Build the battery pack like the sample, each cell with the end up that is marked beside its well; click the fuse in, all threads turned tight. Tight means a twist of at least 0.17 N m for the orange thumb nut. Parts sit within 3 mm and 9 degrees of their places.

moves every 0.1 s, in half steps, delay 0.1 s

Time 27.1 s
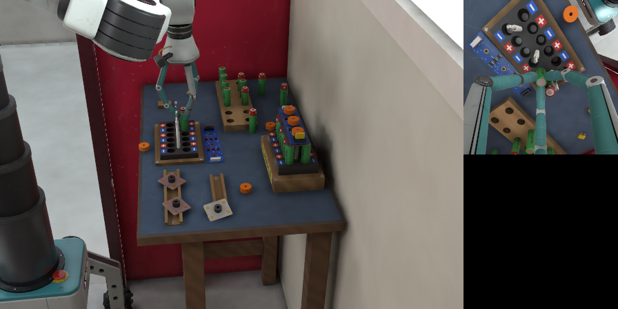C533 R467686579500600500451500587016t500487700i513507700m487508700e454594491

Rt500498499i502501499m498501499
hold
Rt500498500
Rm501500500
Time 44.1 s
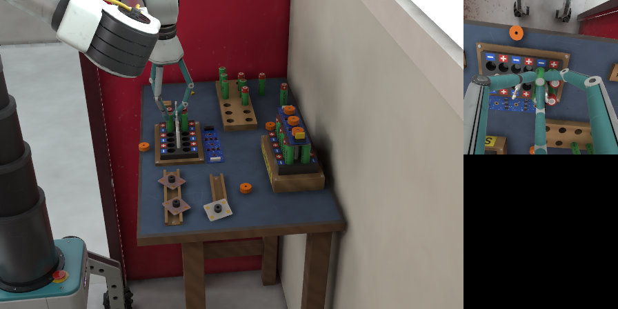C533 R458686578500600500529500596014t500486699i511505700m488506699e451600488

Rt500503499i495497498m505498498
Rt500501500i500500501m500500501
Rt500499500i501501500m499500500
Rt500498500i501501500m499501500
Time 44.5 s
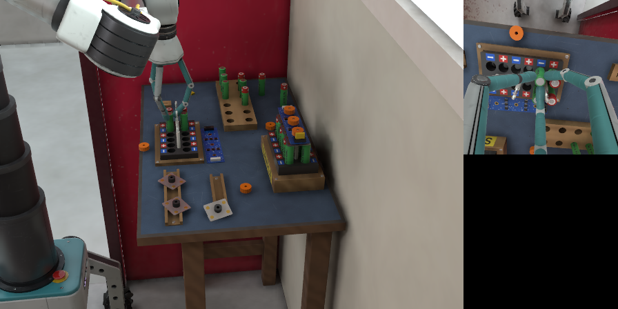C533 R458686578500600500529500596016t500485699i512506700m487507700e451600488

hold
hold
R498488501t500501500
R498474501
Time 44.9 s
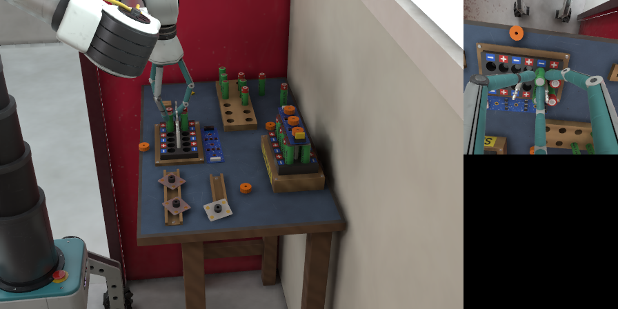C533 R458685578500600500529500596018t500484699i513507700m486507699e451600488

R501444504
R506412508500498500500i501501500m499500500e518452497
R520390518500494500500t500499501i502502500m499501500e525438507
R537388531500490500500e530432525
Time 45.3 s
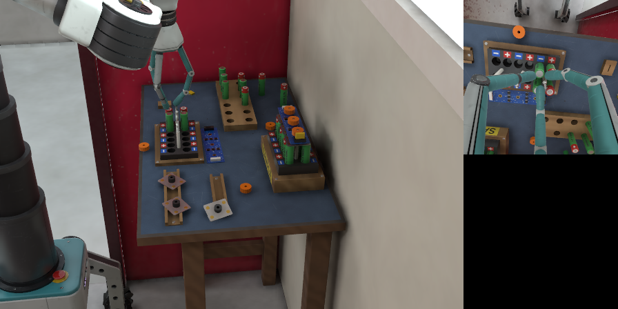C533 R460673579500600500528500596019t500484699i514508700m486508699e454594488

R559408548498484499500
R582440564498478499500t500499500
R598470575500476500500
R606488581500474500500
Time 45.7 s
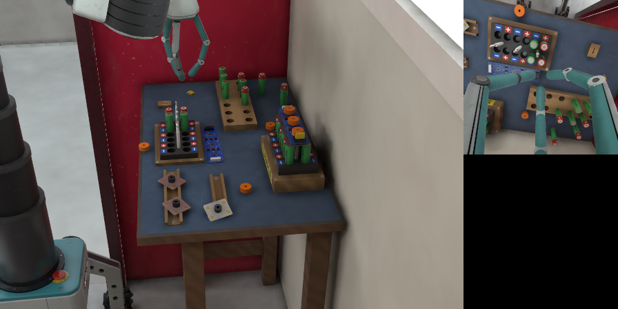C533 R473661589500600500517500599021t500483700i515509700m485508699e459585499

R608494584501474498500
R608498584501472498500
R606504581501474498500
R603516578501474498500
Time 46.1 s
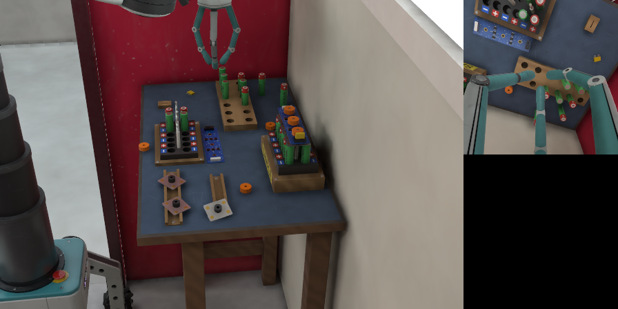C533 R492661603499600500501500600021t500483700i515509700m485508699e461583517

R585542567501478498500
R561576548501484496500e482524588
R536590529501490496500
R518580511
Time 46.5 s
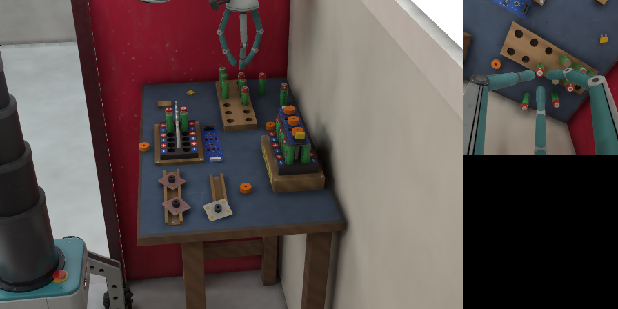C533 R504671612499600500490500599021t500483700i515509700m485508699e458586534

R505554504
hold
hold
hold
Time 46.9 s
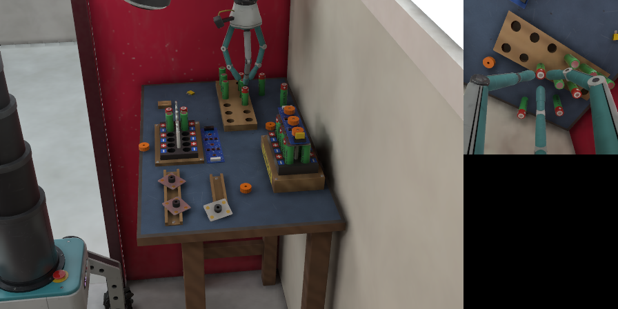C533 R505678613500600500489500599021t500483700i515509700m485508699e457589536

hold
hold
R498508501t500498500i502501500m498501500
R498518501t500497500i503501500
R498532501t500498500m498501500
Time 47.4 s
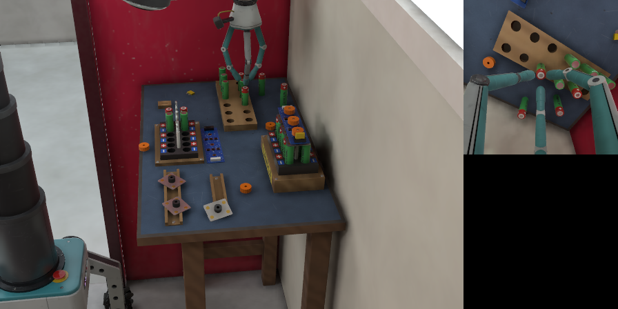C533 R505679613500600500489500599024t500481700i516509700m484509699e456590536

R498538501
R498530501
hold
hold
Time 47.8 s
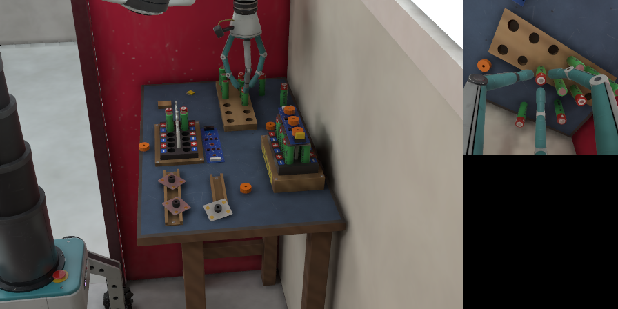C533 R505685613500600500489500599027t500480700i517510700m483510699e455593538

hold
Rt500503500i496498499m503499500
Rt500505500i494497499m504498500
Rt500505500m504498500
Rt500505500i496498500m504497500
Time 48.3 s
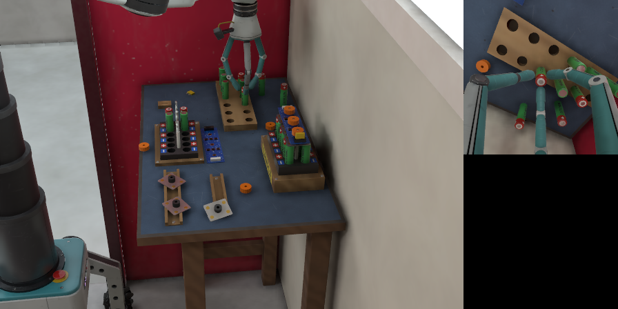C533 R505686613500600500489500599019t500484700i513507699m486508699e455593538

Rt500505500i496498500m504497500
Rt500502499i499499499m502499499
Rt500505498i493496497m507496497
Rt500508496i489494495m512494495
